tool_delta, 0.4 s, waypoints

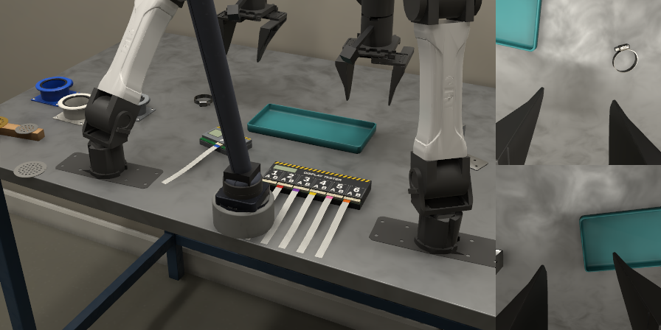R 210 535 1157, 3 100 2, -93 2 36, 75. L -25 533 1384, -6 100 -2, -91 -4 41, 75. Camera 647, -1 50 86, 100 2 0

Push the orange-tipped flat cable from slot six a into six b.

R548517501494493451500
